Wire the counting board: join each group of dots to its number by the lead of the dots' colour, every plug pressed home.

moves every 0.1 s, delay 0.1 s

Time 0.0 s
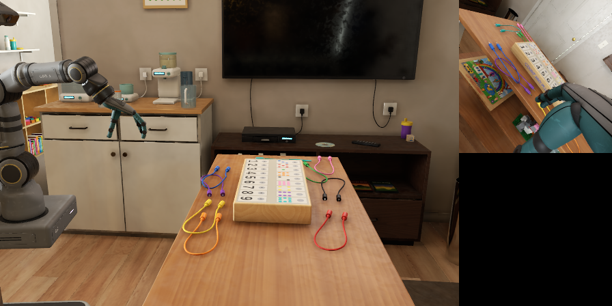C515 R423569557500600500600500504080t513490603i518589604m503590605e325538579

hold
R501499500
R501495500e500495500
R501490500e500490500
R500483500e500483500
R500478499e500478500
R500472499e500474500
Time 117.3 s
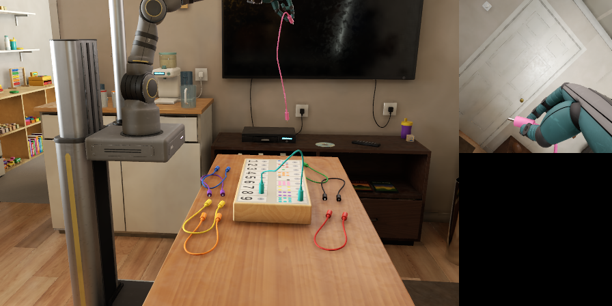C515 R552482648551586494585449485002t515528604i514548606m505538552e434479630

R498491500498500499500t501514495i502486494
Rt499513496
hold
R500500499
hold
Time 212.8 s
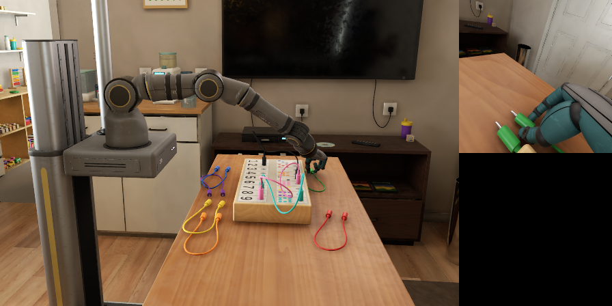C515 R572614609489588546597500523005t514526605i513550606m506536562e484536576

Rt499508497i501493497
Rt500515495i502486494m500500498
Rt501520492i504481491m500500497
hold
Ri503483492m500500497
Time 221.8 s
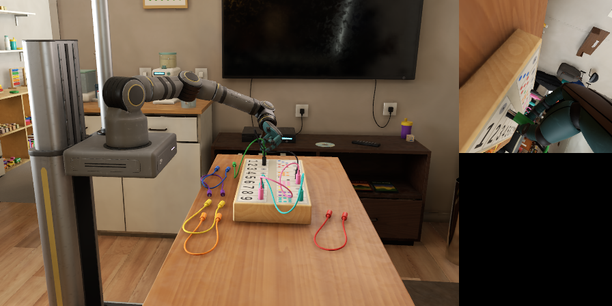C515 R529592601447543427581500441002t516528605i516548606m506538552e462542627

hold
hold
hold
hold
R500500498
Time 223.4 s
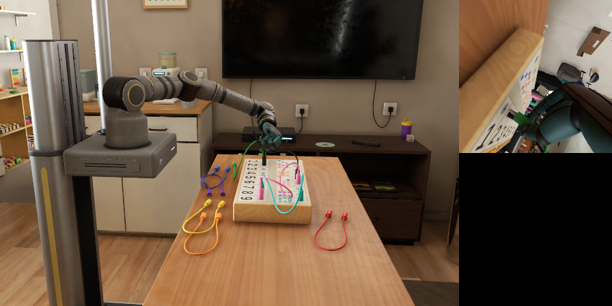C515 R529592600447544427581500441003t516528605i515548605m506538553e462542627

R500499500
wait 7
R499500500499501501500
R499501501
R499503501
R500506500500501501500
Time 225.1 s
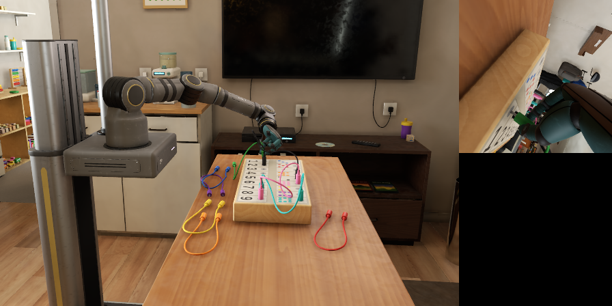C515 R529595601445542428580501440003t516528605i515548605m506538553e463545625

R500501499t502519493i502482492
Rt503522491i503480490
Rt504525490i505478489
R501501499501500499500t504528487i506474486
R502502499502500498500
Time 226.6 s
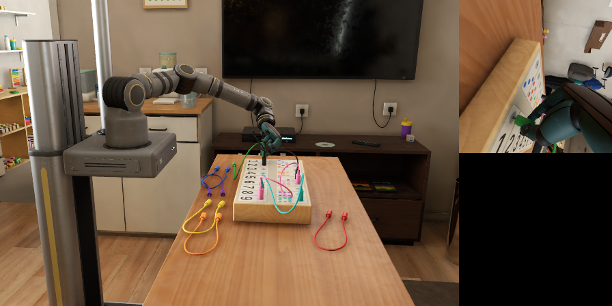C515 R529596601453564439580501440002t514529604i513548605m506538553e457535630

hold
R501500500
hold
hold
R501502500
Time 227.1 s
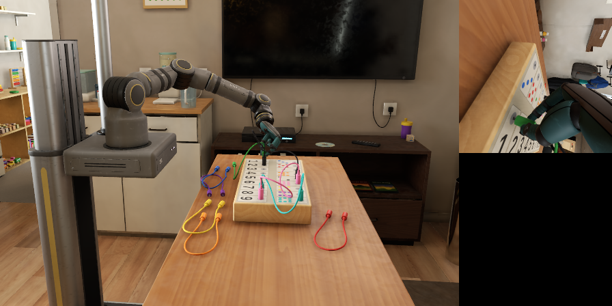C515 R529596601456569443580501440001t515529604i513548605m506538553e456532631

R501505500
R501507500
R501509500
R501509500
R500510500
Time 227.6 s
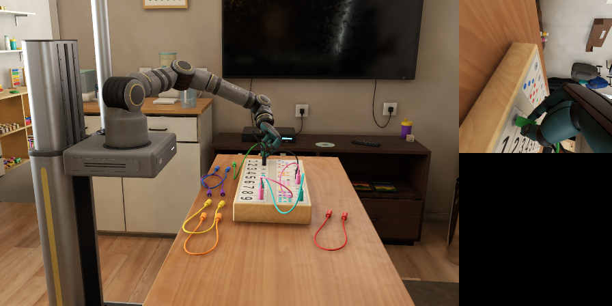C515 R530597601456569443580501440001t514529604i513548605m506538553e456533631

R499509499
R499508499
R499506499
hold
hold
R499503499500500500500t503514495i503486494
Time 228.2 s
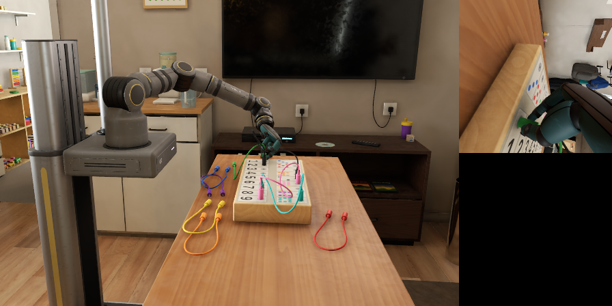C515 R530599601456569443580501440001t513529604i513548605m506538553e456534631

R499501499t501500500i500499500
R499499499t500499500i500501500
R499498499t500498500i499501500
R499496499t501498500i500501499
R500494500t501497500i500501499
R504489504501500500500t500492500i500508499m500498503
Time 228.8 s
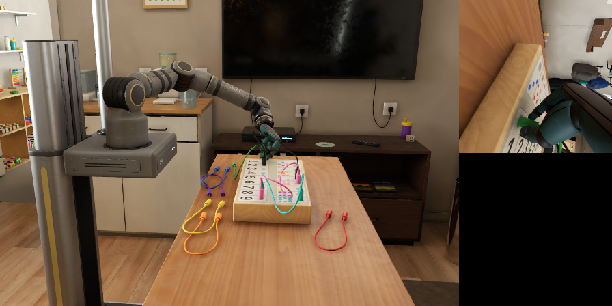C515 R529598602456569443580501440005t513527604i513552606m506538553e456533631

R508483509502500499500t499493500i499509500m500499503
R509479509506500495500i500507500m500500504
R506478506511500492500i500502500m500500505
R502478502515500489500m499500505
R499479499518500487500m499500504
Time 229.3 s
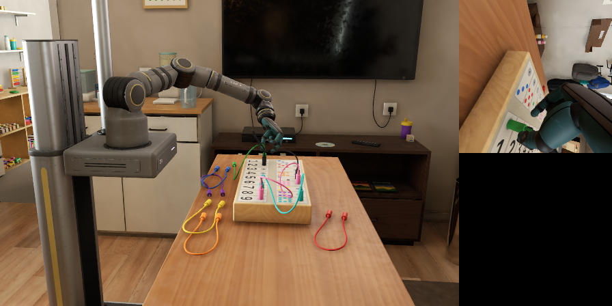C515 R532593604459574446580501440016t513520604i513560605m506537557e456529630

R499479498518500486500m500500503
R498480497519500485500
R498481496519500486500
R497482496518500486500
R498483496517500487500
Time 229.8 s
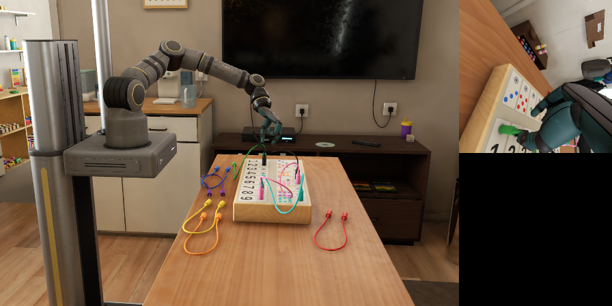C515 R532585605475591467580501440016t513519604i513560605m506537562e447514629

R498484497515500488500
R498485497513500490500
R499488497511500491500
R499492497507500494500
hold
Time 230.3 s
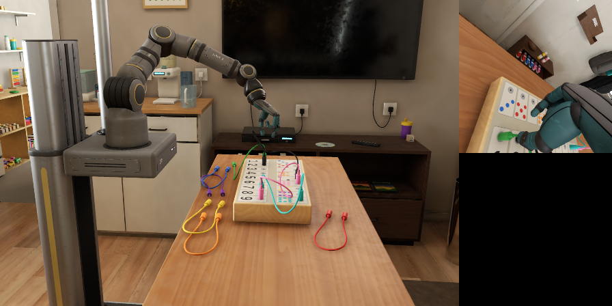C515 R531579605490599487581500441017t513519604i513560605m506537562e441503625

hold
hold
hold
R496499501504497498500
R491499502508493495500
R484498504512490493500
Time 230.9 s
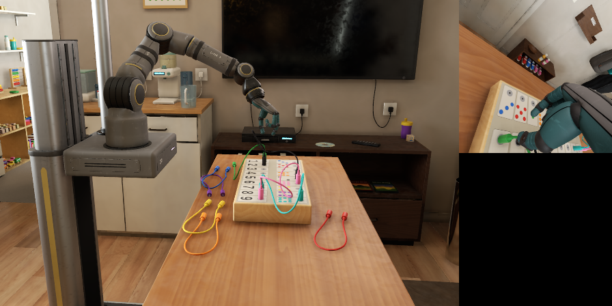C515 R531578605493599491581500441017t513519604i513560605m506537562e439501624

R480498505514488491500
R478499506516487491500
R478500506518486491500
R477501505519485492500
R478501505519486492500
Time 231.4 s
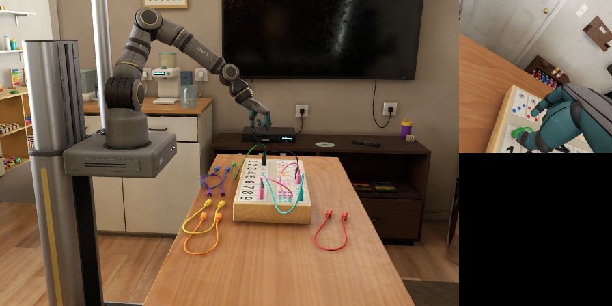C515 R524578607505599509589500455017t513519604i513560605m506537562e432489614

R480500505517487494500
R483500504514489495500
R486499504512491496500
R488498503512491496500
R488496504513491496500
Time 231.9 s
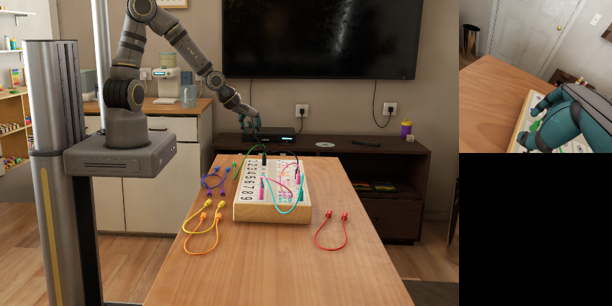C515 R516578611510594534596500472017t513519604i513560605m506537562e432479588

R488496504513490496500
R485501506515489497500
R482511507517487498500
R480527508519486498500
R480544508520486499500
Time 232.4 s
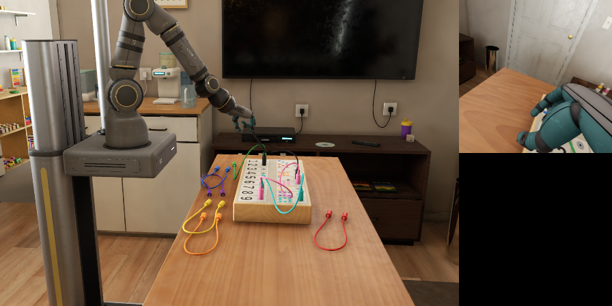C515 R512578613509586550599499484016t513519604i513560605m506537562e433478582

R482555508518487499500
R485559507515489500500
R489554510512492500500
R492546514508495500500
R495536518505497500500
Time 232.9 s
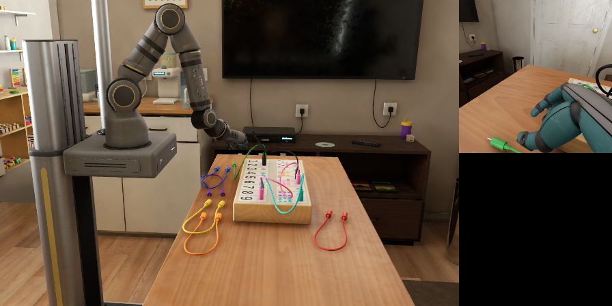C515 R505597617499572569600500501017t513519604i513560605m506537562e458490585

R497527519
R499518515
hold
R500504503
hold
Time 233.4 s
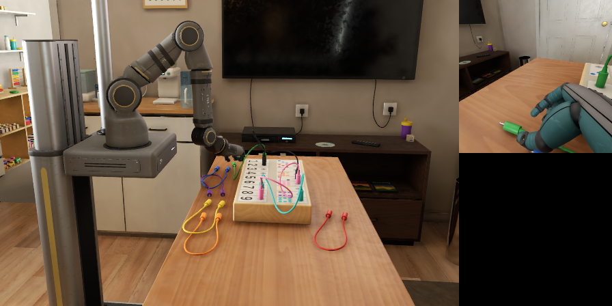C515 R503608624497569572600500504017t513519604i513560605m506537562e468500588

hold
hold
R501504504500501500500
R501509510500502500500
R500513514
R500513514499502500500
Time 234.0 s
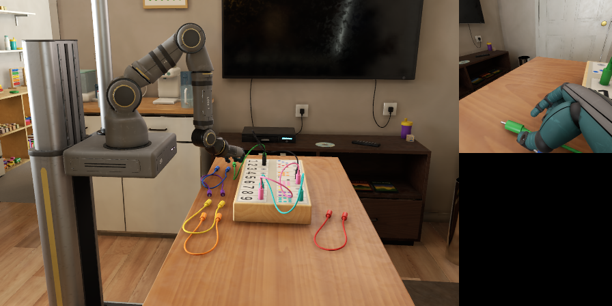C515 R503610625498569572600500502017t513519604i513560605m506537562e469502589

R500511512
R500509509
hold
hold
hold
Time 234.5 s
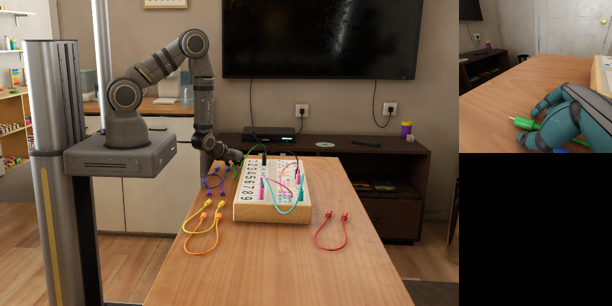C515 R503614630499570571600500501016t513519604i513560605m506537562e471505593

hold
Rt500505500i500496500
hold
Ri500496500
Rt499504500i500496500
Rt499504500i500496500
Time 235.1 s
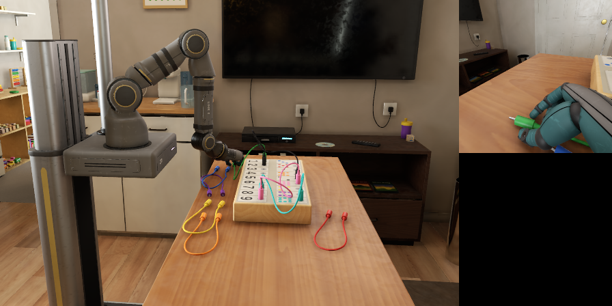C515 R503614630499570571600500501010t514524604i513556605m506537562e471506593

Ri500496500
Rt499504500i500496500
Rt499504500i500496500
Rt499505500i500496500
Rt499501500i500499500
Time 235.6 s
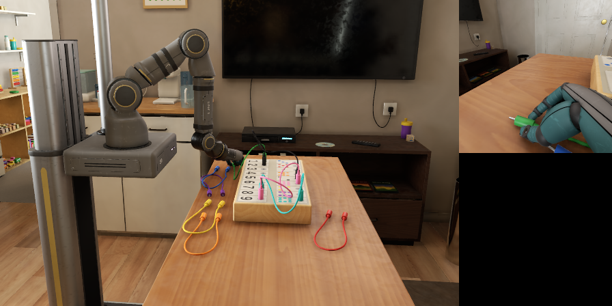C515 R503614630499570571600500501004t514528605i513551606m506537562e471506593

Rt500508497i501492497m500500499
Rt501515494i503486494m500500497
Rt501516494i503485494
Rt500510497i501491497m500500497
Rt499507498i500493498m500500497
Rt500507498
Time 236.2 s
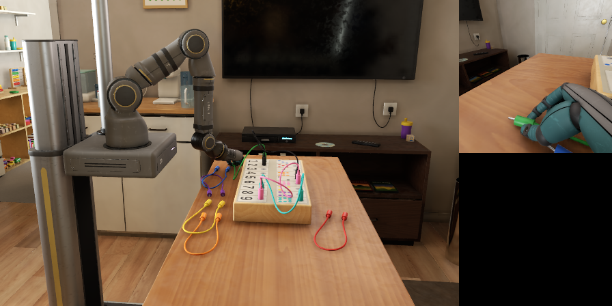C515 R503614630499570571600500501001t514529604i514550605m506537559e471506593

Rm500500497
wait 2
Rm500500498
R500499500
R500496500
R500492500m500501498
R501486499
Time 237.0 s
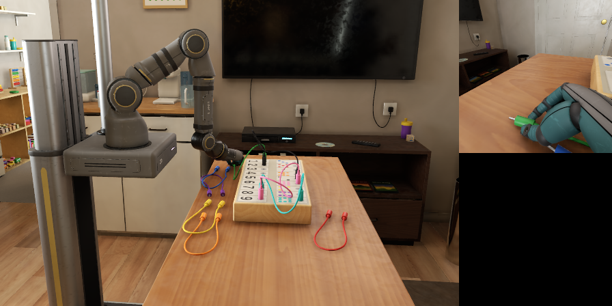C515 R503614630499570571600500501002t514529604i513550605m506537554e471505593

R500486499
hold
R500495499
hold
hold
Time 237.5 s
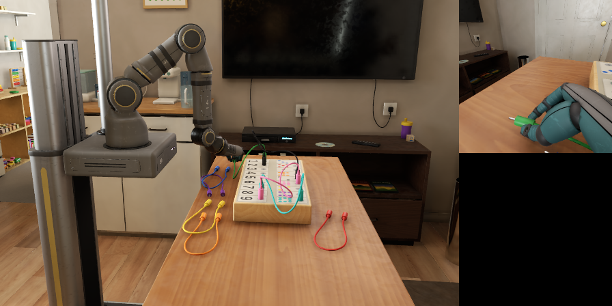C515 R503610630499570571600500501002t514529604i513550605m506538552e468502592

hold
hold
R503486496t501509497i502491497
R507472492498500500500t501513495i502487495
R511460488492500500500
R513456486485499500500t501514495i502486494
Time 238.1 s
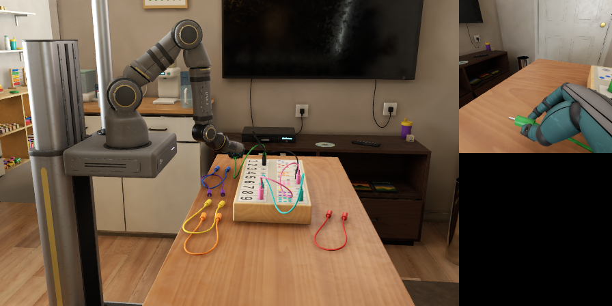C515 R504605629499571571600500501002t514530604i513550605m506538552e466499590

R514458486480499500500
R515461486477499499500
R514464487476500499500t501515494i503485494
R514465487475500499500t501514495i502486495
R514465487475500500500t501517494i503483494
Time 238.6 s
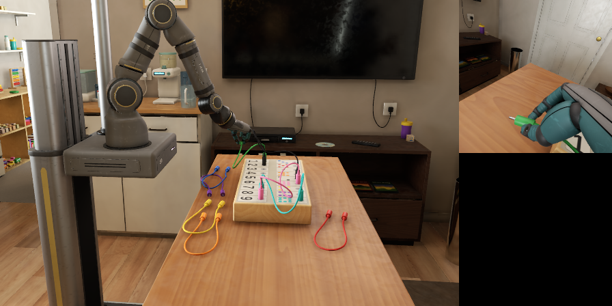C515 R510590623500587549600500502002t514530604i514550605m506538552e447484587

R514467487475499500500t502520492i504480491
R516471484475499500500t502523490i504477489
R519476482475499500500t502521491i504479490
R523482477475500500500t502523490i504478489
R527488472475500499500t503525488i505475487
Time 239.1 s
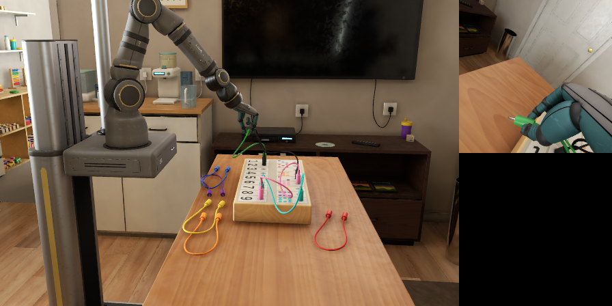C515 R516579616500599516600500503001t514530604i514549605m506538552e436480587

R531494468475499499500t503528486i505473485
R533497467475499499500t504529485i506472484
R533500466475499499500
R533500466475499499500
R533500467475499499500
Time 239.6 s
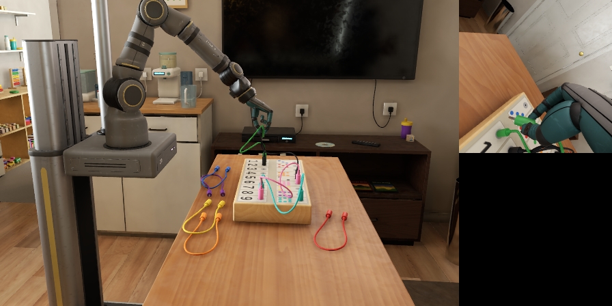C515 R528577603500598482600500504001t514530604i513549605m506538552e440482593

R533500466475499499500
R532501466475499498500
R532501466475499498500
R532502466475499498500
R531504467476499498500
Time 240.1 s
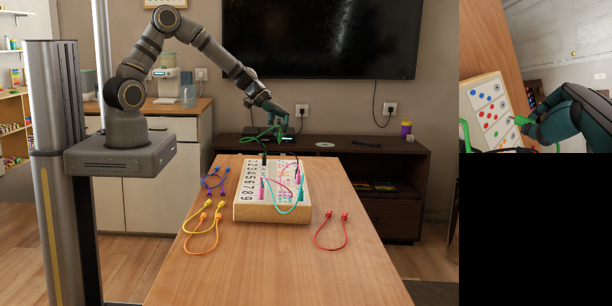C515 R541577588502587450600500505001t514530604i513549605m506538552e449489601

R528511469478499498500e523532526
R524519474481499498500e522536526
R517527482487499499500e519535524
R510532490e516532520
R504531495497499500500e511525515
